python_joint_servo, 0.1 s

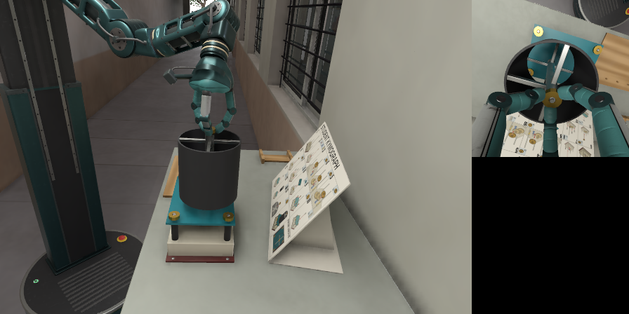R joints -22 49 62 -40 -100 -111, 618 142 335, 0 0 -100, -53 85 0, 19, tips 0 -16 151, 17 10 151, -14 8 151. Torso joints 809. Base. Camera 1103 -308 586, -60 67 -44, 73 69 6
arm.servo_j([-0.382, 0.857, 1.078, -0.694, -1.739, -1.942])
arm.gripper.move(0.019)
arm.move_thumb(0.000, -0.016, 0.151)
arm.move_index(0.017, 0.010, 0.151)
arm.move_middle(-0.014, 0.008, 0.151)
torso.move(0.809)
base.move(0.000, 0.000, 0.000)

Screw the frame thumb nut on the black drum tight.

arm.servo_j([-0.385, 0.885, 1.022, -0.720, -1.806, -1.817])
arm.gripper.move(0.024)
arm.move_thumb(0.000, 0.013, 0.131)
arm.move_index(-0.021, -0.012, 0.120)
arm.move_middle(0.021, -0.011, 0.121)
